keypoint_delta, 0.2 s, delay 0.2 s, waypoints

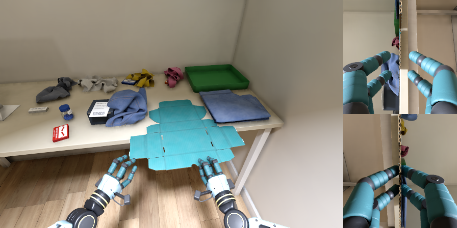R 127 543 395, -28 0 96, -1 -100 0, 0, tips 19 -6 130, 19 6 130, -19 6 130, -19 -6 130. L -159 542 387, 44 0 90, 0 100 0, 28, tips 19 22 131, 19 -22 131, -19 -22 131, -19 22 131. Base. Head -9 38. Camera 1323, 0 62 79, 100 0 0

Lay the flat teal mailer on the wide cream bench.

R500500499499500500499500500t500528480i500460463m500459464r500540463 L506499512500492500500511500t500495500i500505500m500505500r500496500 B500500500
